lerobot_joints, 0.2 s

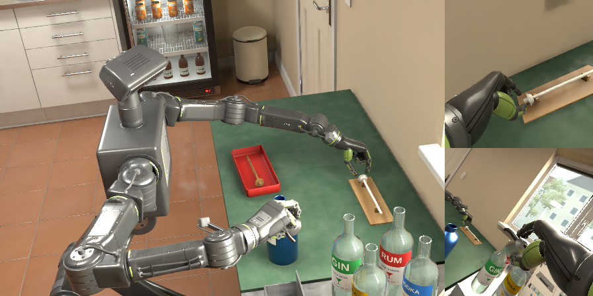R joints 80 108 -74 110 164 -37 -69, 415 -391 334, 55 44 -71, 57 42 70, 37, tips 15 20 124, 24 71 125, 6 72 125, -10 43 56, -22 41 51. L joints 67 28 -71 50 -116 33 -148, 728 203 45, 19 -31 -93, -98 -7 -17, 12, tips 15 -27 124, 15 -65 125, 6 -43 74, -10 -40 66, -21 -39 59. Torso joints 377. Base. Camera 317 -1529 1277, -3 85 -53, 100 -3 -9
{"right_j1.pos": 80.4, "right_j2.pos": 107.8, "right_j3.pos": -74.3, "right_j4.pos": 110.3, "right_j5.pos": 163.8, "right_j6.pos": -36.9, "right_j7.pos": -68.8, "right_grip.pos": 38, "right_thumb_x.pos": 15.1, "right_thumb_y.pos": 20.2, "right_thumb_z.pos": 124.4, "right_index_x.pos": 23.6, "right_index_y.pos": 71.5, "right_index_z.pos": 125.3, "right_middle_x.pos": 6.4, "right_middle_y.pos": 72.3, "right_middle_z.pos": 124.7, "right_ring_x.pos": -10.1, "right_ring_y.pos": 43.3, "right_ring_z.pos": 55.7, "right_little_x.pos": -21.7, "right_little_y.pos": 41.5, "right_little_z.pos": 51.1, "left_j1.pos": 67.2, "left_j2.pos": 28.1, "left_j3.pos": -71.1, "left_j4.pos": 49.8, "left_j5.pos": -115.9, "left_j6.pos": 32.8, "left_j7.pos": -147.7, "left_grip.pos": 13, "left_thumb_x.pos": 15.1, "left_thumb_y.pos": -27.4, "left_thumb_z.pos": 123.9, "left_index_x.pos": 15.3, "left_index_y.pos": -65.5, "left_index_z.pos": 125.2, "left_middle_x.pos": 6.1, "left_middle_y.pos": -43.4, "left_middle_z.pos": 74.2, "left_ring_x.pos": -9.9, "left_ring_y.pos": -40.3, "left_ring_z.pos": 66.0, "left_little_x.pos": -21.4, "left_little_y.pos": -39.1, "left_little_z.pos": 59.4, "t1.pos": 376.5, "forward.pos": 0.0, "left.pos": 0.0, "turn_left.pos": 0.0}

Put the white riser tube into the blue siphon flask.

{"right_j1.pos": 80.4, "right_j2.pos": 107.8, "right_j3.pos": -74.2, "right_j4.pos": 110.3, "right_j5.pos": 163.8, "right_j6.pos": -36.9, "right_j7.pos": -68.8, "right_grip.pos": 23, "right_thumb_x.pos": 17.2, "right_thumb_y.pos": 45.9, "right_thumb_z.pos": 117.5, "right_index_x.pos": 21.9, "right_index_y.pos": 57.9, "right_index_z.pos": 122.2, "right_middle_x.pos": 6.1, "right_middle_y.pos": 59.7, "right_middle_z.pos": 120.1, "right_ring_x.pos": -10.2, "right_ring_y.pos": 43.6, "right_ring_z.pos": 55.4, "right_little_x.pos": -21.0, "right_little_y.pos": 40.6, "right_little_z.pos": 51.9, "left_j1.pos": 66.5, "left_j2.pos": 27.2, "left_j3.pos": -71.2, "left_j4.pos": 48.4, "left_j5.pos": -115.9, "left_j6.pos": 31.6, "left_j7.pos": -148.2, "left_grip.pos": 14, "left_thumb_x.pos": 15.2, "left_thumb_y.pos": -27.8, "left_thumb_z.pos": 124.0, "left_index_x.pos": 14.9, "left_index_y.pos": -65.0, "left_index_z.pos": 125.3, "left_middle_x.pos": 6.3, "left_middle_y.pos": -43.6, "left_middle_z.pos": 74.0, "left_ring_x.pos": -9.9, "left_ring_y.pos": -40.4, "left_ring_z.pos": 66.7, "left_little_x.pos": -20.8, "left_little_y.pos": -39.3, "left_little_z.pos": 59.6, "t1.pos": 376.5, "forward.pos": 0.0, "left.pos": -0.1, "turn_left.pos": 0.0}
